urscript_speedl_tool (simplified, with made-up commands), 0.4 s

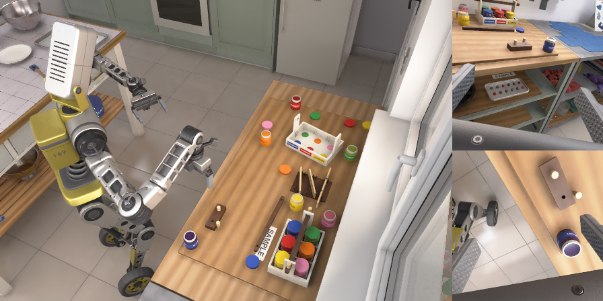R -150 1100 881, 0 100 0, 75 0 -66, 110. L -365 1125 1251, 51 17 -84, -85 0 -52, 110. Base. Camera 1328, -3 74 67, 100 4 0

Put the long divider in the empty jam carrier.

right: speedl(in_tool([-0.002, 0.001, 0.000, 0.00, 0.00, 0.00]), a=5)
right: rq_move(0)
left: speedl(in_tool([0.000, 0.002, 0.001, 0.00, 0.00, 0.00]), a=5)
left: rq_move(0)
set_base([0.000, 0.000, 0.222])
